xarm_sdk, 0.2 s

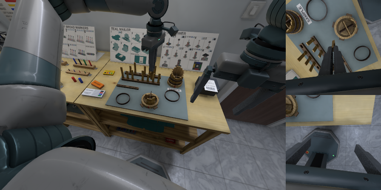R 399 -130 244, 0 0 -100, 0 -100 0, 128. L 567 153 217, 2 0 -100, -98 21 -2, 4. Base. Camera 128 29 521, 60 24 -76, 37 -93 0
right.set_servo_cartesian([399.2, -130.0, 244.4, 180.0, 0.2, 0.0])
right.set_gripper_position(850)
left.set_servo_cartesian([566.6, 153.4, 217.0, -179.0, 0.0, -102.3])
left.set_gripper_position(30)
base.move(0.0, 0.0, 0.0)

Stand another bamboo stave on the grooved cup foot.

right.set_servo_cartesian([399.0, -130.0, 244.5, 179.9, 0.1, 0.0])
left.set_servo_cartesian([482.5, 157.9, 214.8, -179.8, -0.7, -111.8])
left.set_gripper_position(3)
base.move(-0.1, -0.1, 0.0)
